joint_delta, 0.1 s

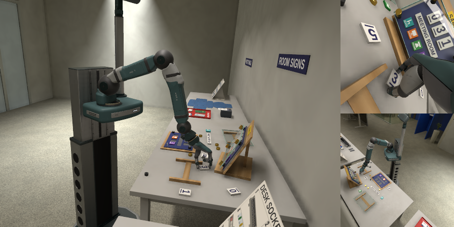R joints -22 57 108 -26 -26, 572 210 15, 19 -20 -96, 73 68 0, 28, tips 13 17 124, 15 77 125, 6 43 68. Torso joints 766. Base. Camera 1064 -755 606, -58 76 -28, 79 62 5

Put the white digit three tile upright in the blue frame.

R512499486538658485t503511498i501490499m500500498 B500500500
